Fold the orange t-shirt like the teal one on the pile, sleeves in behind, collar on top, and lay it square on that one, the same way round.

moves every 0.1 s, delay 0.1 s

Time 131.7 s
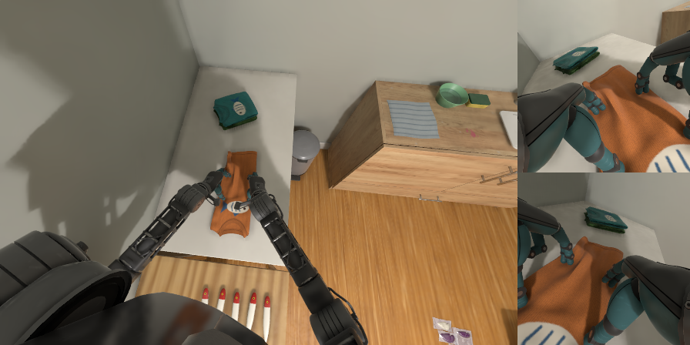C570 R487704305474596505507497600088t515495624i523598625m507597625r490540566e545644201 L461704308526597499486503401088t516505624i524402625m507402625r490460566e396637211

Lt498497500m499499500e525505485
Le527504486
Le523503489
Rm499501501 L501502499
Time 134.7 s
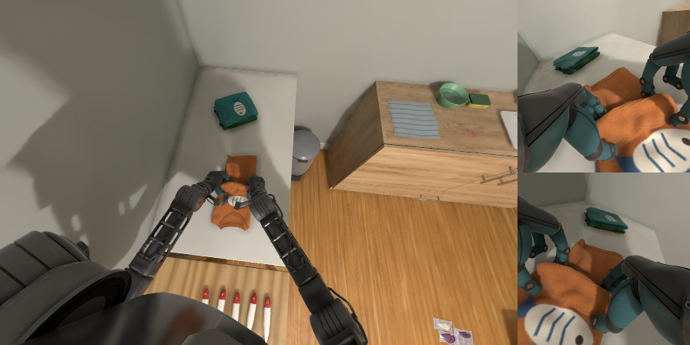C570 R487703305474596505507497600037t515519624i523566625m507575625r490540566e545644201 L461703308526597499486502401037t516482625i523434626m507427625r490460566e407639205

Rt500505500i500496500m500496501 Lt499495500i500506500m500505501
Rt500505500i500495500m500495500 Lt499494500i500507500m499505500
Rt500505500i500495500m500495500 Lt500494500i500507500m499506500
Rt500505500i500495500m500495500 Lt500494500i500507500m500506500
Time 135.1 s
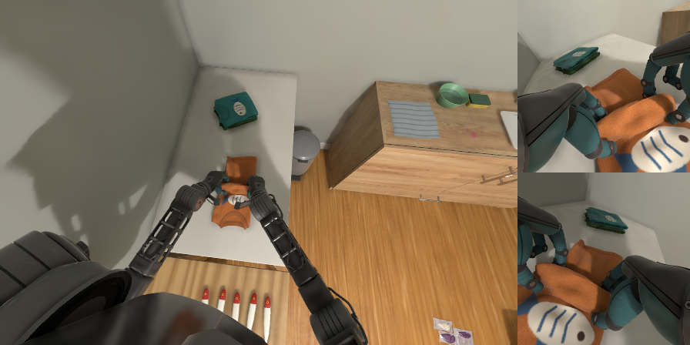C570 R487703305474596505507497600027t515524625i523562625m507570625r490540566e545644200 L461703308526597499486503401027t515479625i524440626m507432626r490460566e407639205

Rt499505500i500495500m499496500 Lt499493500i500508499m500505500
Rt499506500i500495500m499496501 Lt499493499i500508498m500505500
Rt499506500i500494500m500496501 Lt499492499i500508498m500505500
Rt500507499i500494499m500496500 Lt499492499m500505500
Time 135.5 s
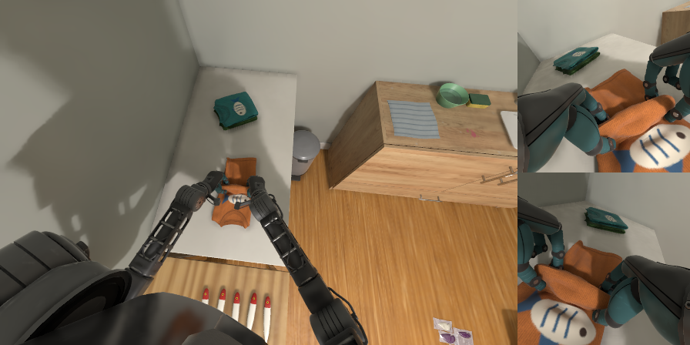C570 R487703305474596505507497600018t515528625i524556626m506565625r490540566e545644201 L461703308526597499486502401016t516474625i524448626m506439625r490460566e407639205

Rt500508499i500493499m500495500 Lt499497499m500505500
Rt500508499i500493498m500495500 Lm500505500
Rt500503499m500495500 Lm500505500
Ri499497499m500495500 Lm500505500
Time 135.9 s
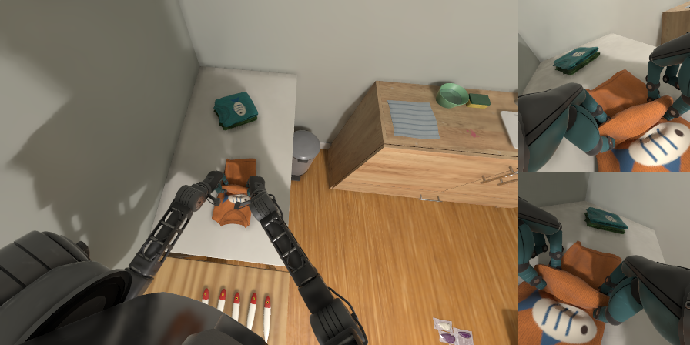C570 R487703305474596505507497600010t515531625i525552626m506560625r490540566e545644201 L461703308526597499486503401010t515473625i525451625m507444625r490460566e407639205

Ri498499500m500495500 Lm500506500
Rm500495500 Lm500506500
Rm500495500 Lt500495499i498503499m499502499
Rm500494500 Lt501482496i496508497m499507496r500500498
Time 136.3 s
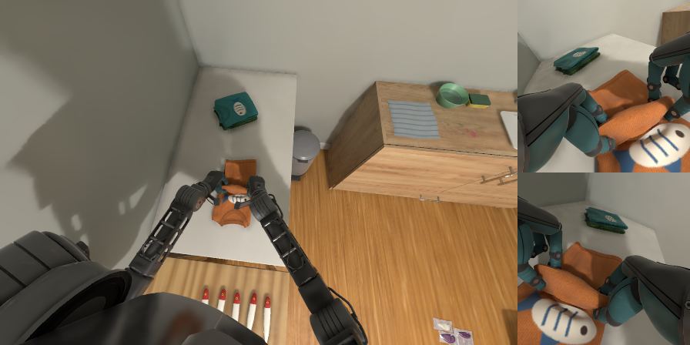C570 R487703305474596505507497600009t515530625i524552626m507556626r490540566e545644200 L461703308526597499486503401009t515474625i525451625m507449626r490460566e407639205

Rm500494499 Lt502470490i494514494m498512493r500500497
Rt500511498i499493498m499496498 Lt504464486i494517492m498515491r500500497
Rt502524493i497487495m498491495r500500497 Lr500500497
Rt503535486i494482492m498487492 Li493515493r500500497
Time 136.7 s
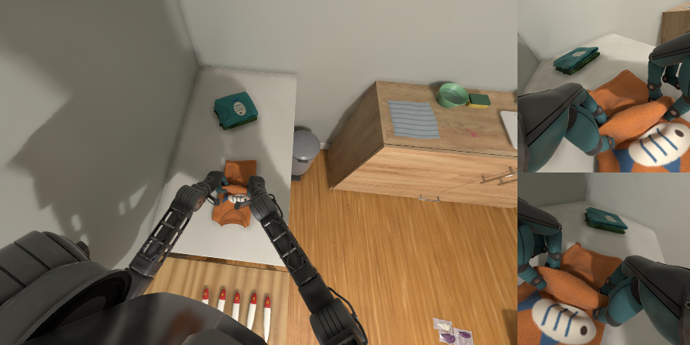C570 R487703305474596505507497600007t515530625i524551626m507551625r490540566e545644201 L461703308526597499486502401005t515472625i525453625m504451625r490459563e407639205

Rt504536484i493482491m499486491r500500497 Lt504465486i494516492m498515492r500500497
Rm499485492r500500497 Lr500500497
Lr500499497e495500502
Rr500500497 Lt503465485
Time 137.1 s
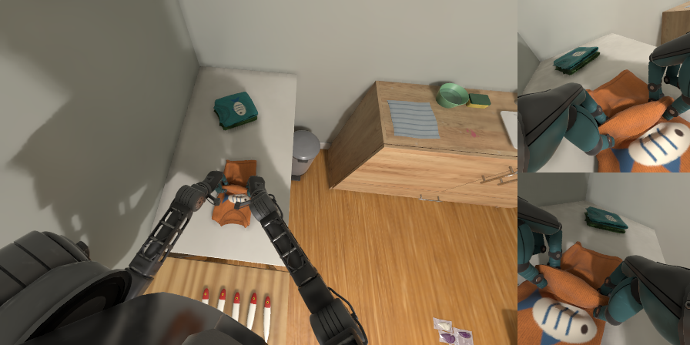C570 R487703305474596504507497600003t516532625i526550626m506551625r490540562e545644201 L461703308526597499486502401004t516471625i524451625m507451625r490459560e407639205

Ri492482491m499485491r500501497 Lm497515491r500499498e492499504
Rt503535484 Lr500499498
Rr500501497 Le491498505
Rr500501498 Lr499499499
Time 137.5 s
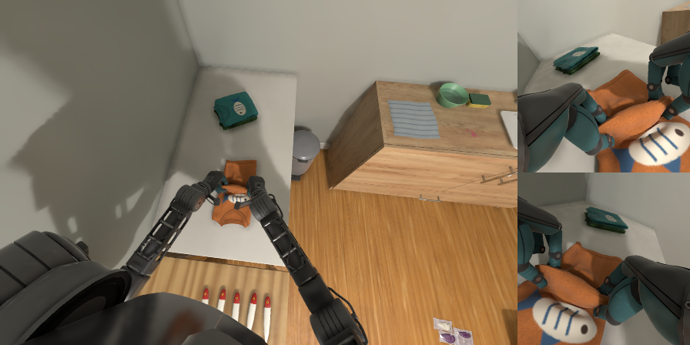C570 R487703305474596504507497600003t516532625i526550625m506551625r490541559e545644201 L461703308526597499486502401004t516470624i524451625m507451625r490458557e404638206

Rt504536484i491483492r500501498 Le490498506
R501504498499500500500r500501499 L500504498499500500500
Rr500501499 Le491499506
hold
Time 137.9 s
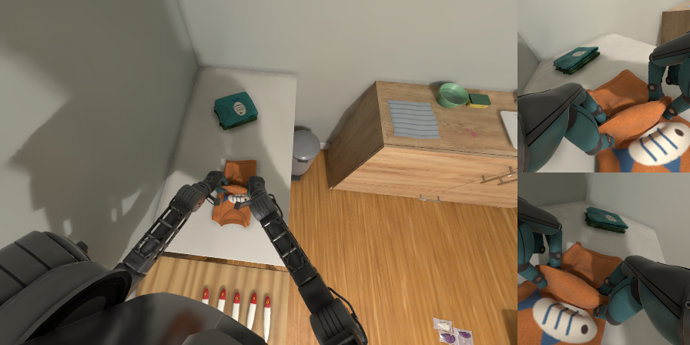C570 R487703305474596504507498600003t516532625i527549625m505550625r490542556e545644201 L461703308526597498486502401004t516470624i524451625m507451625r489457556e400638209

Rm499484491 Le492498505
hold
L499504498
hold
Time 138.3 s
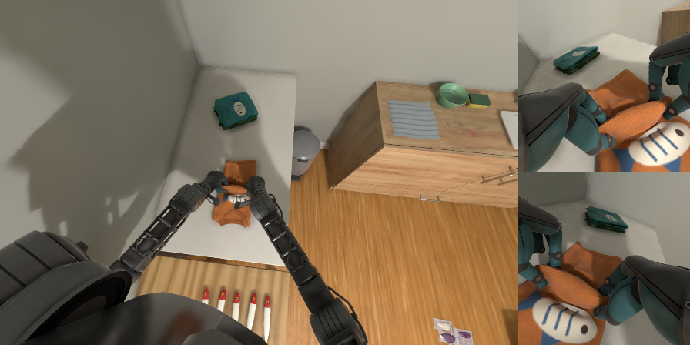C570 R487703305474596504507498600003t516532625i527549625m506550625r490543556e545644201 L461703308526597498486502401004t516470624i524451625m507451625r489457556e397637211

hold
R501503498 L499503498
R500499498e501495501 L499499498e498495502
R500491498e501487501 L499491498e498487502
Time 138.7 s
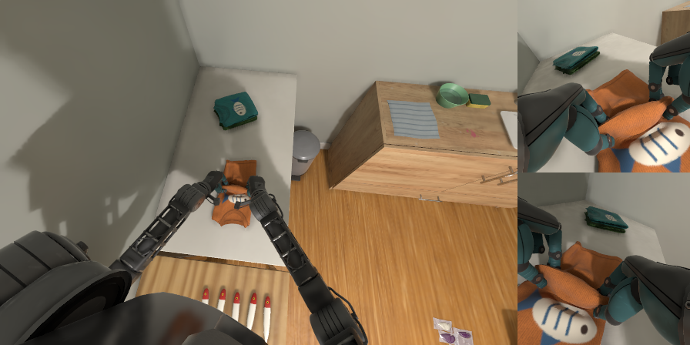C570 R487703305474596504508498600003t516532625i527549625m506551625r490543556e545644201 L461703308526597498486502401004t516470624i524451625m507451625r489457556e397637211

R500482500e500480500 L500482499e499480500
R500475501t504537484e500478500 L500475500e500478499
R500474500e501479500 L500474500e499478499
R500476500e501479500 L499476500e499479500
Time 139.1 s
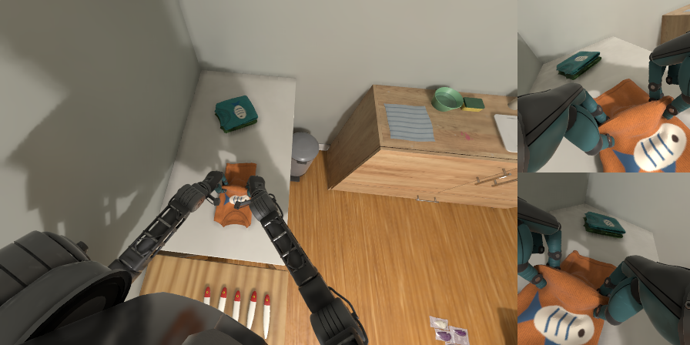C569 R490703308474596504508498600003t516532625i527549625m506551626r490543556e547645204 L464703311526597498485502401004t515470624i524451625m507451625r489457556e399638215

R499479500e500479500 L498479500e500479500
R498479500e500479500 L498480500e500479500
R499480500e500479500 L499480500e500479500
R499480500e500479500 L499480500e500479501
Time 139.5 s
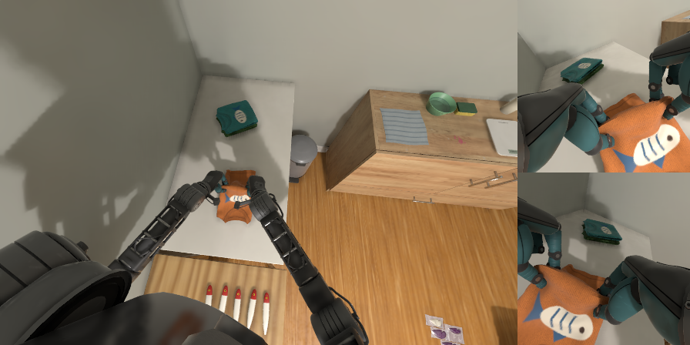C569 R489700309474597504509498600003t516532625i527549625m506551626r490543556e546643205 L463701313526597498485502401004t515470624i524451625m507451625r489457556e397636217

R499481500e499479500 L498481500e500479501
R499483500e499479500 L498483500e500479501
R498489500e499482501 L498489500e501483501
hold
